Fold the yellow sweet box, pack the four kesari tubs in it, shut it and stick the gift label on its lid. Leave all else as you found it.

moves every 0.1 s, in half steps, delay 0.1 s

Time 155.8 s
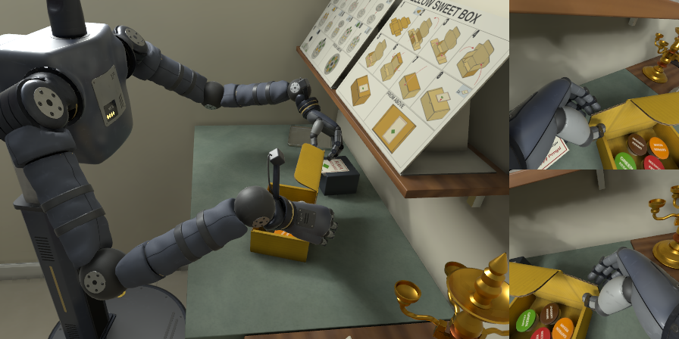C532 R533638417515568572597502478019t515529624i521563625m504563626r488564622l473565609e431644378 L550639491482568429403498523019t515470624i521437625m504437625r488436622l472435610e463626563

Rt500504500i500495500m500495500r500495500l500494500 Lt500497500i500505500m500505500r500505500l500506500
Rt500503500i500495500m500495500r500495500l500494500 Lt500497500i500505500m500505500r500505500l500506500
Rt500503500i500495500m500494500r500495500l500494500 Lt500497500i500505500m500505500r500505500l500506500
Rt499504500i500494500m500494500r500495500l500494500 Lt500496500i500505500m500505500r500505500l500506500
Ri500494500m500494500r500495500 Lt500496500i500505500m500505500r500505500l500505500
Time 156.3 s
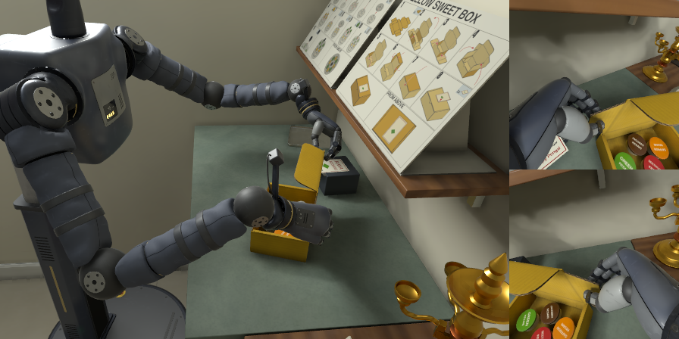C532 R533638418515568572597501478006t515534624i521556626m504555626r488556622l472556610e431644378 L550639491483568429403499522006t515466624i521444626m504445625r488444622l472444610e463626563

Rt500504500i500494499r500495500 Lt500496500i500506500m500505500r500505500
Rt500504500m500499499 Lt500496500
Rt501506498i500496498m500497498r500494500l500495500 Lt500494498i500504498m500502499r500506500l500504500
Rt502520492i499490496m501493497 Lt502480492i499510495m500505497
Rt504532484i499483492m501490495r501494498 Lt504468484i498516491m501509495
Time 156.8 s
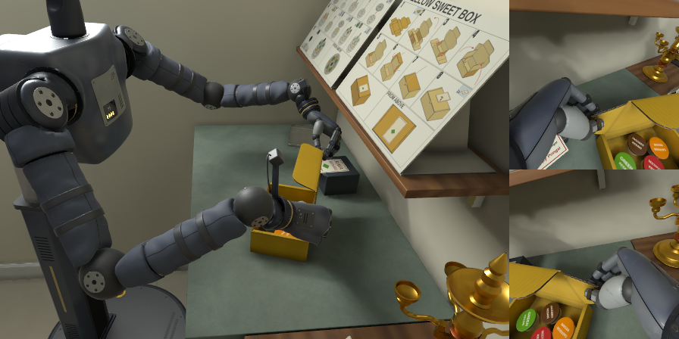C532 R533638418515568572597501478000t515538624i521551625m504551625r487549623l472550610e431644378 L550639491483568429403499522000t515462624i521448625m504448625r488451622l472450610e463626563

Rt505535481i499481490m501489494r501494497 Lt505466481i498519490m501510494
R498500500500502500500i499480490r501494497 L498500500500498500500t504467482i497520490m501511494
R490502503502514498500 L490502501498486500500
R481502506502528498500 L479502504496472500500r501506497
R470502517504544496500t503533482 L464504502494456497500t504468483
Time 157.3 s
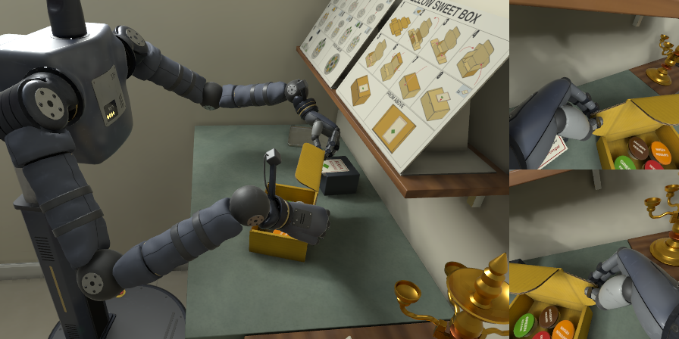C532 R531639418523568570595501468000t516539623i522551625m505551625r487547621l472548610e427646379 L548639491491568427401499512000t516460623i521448625m505448625r487452622l472451610e459628566

R463504524505558492500 L456506495492444497500
R464504532505562491500e450548571 L453506487491438495500e437566489
R471504539507562493500e468532557 L456506477491438495500e441582449
R479504546507564491500e488520555 L461504468491436495500e449584416
R484504551505566491500e507512563 L468504460491434493500
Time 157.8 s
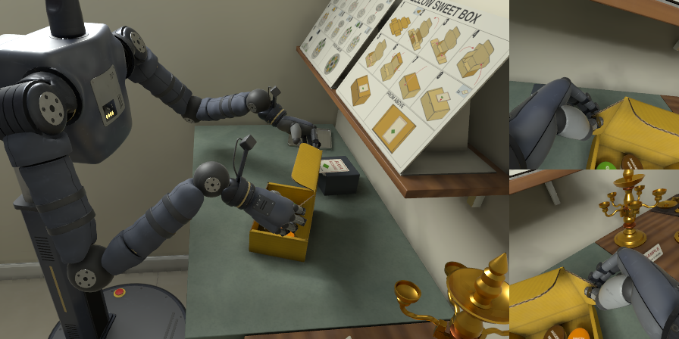C532 R524639424563562547562496421000t517539624i522552626m505550624r488544620l472548610e417656394 L539639489536562431410504457000t517460623i520447626m505450624r488456620l472451610e444644560

R490502551503564490500t502534482i497478489m500491496r500500501e527504567 L472504459491436491500i499522489r500501500
R498502550501558490500e543496563 L479504457493440491500
R505500545499548490500e546490555 L484502460495450493500t502467482i499523489r500498501e491524398
R506500535499534492500e535490548 L490500467496464496500e502508430
R501502526501520492500t500533482r501498498 L491504477497480494500t501467482m500508496r500501499
